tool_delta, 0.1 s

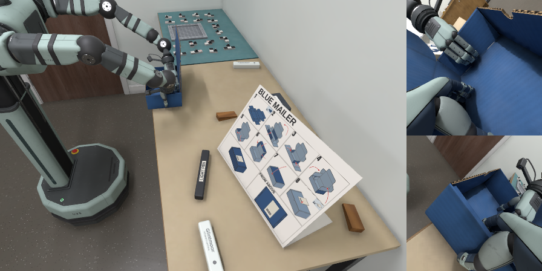R -173 708 916, 1 100 -5, -24 5 97, 29, tips 13 21 105, 18 63 106, 4 63 105, -11 59 102. L -161 718 1064, 2 100 -1, -36 2 93, 81, tips 13 7 104, 17 -87 105, 3 -87 105, -11 -88 102. Base. Camera 1511, 1 71 70, 100 -1 0

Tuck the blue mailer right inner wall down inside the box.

R499500504502501500480t501519493i499488497m500495499r500496499 L503504513497502499485t501497501i500500500m499507502r500500500 B500500500
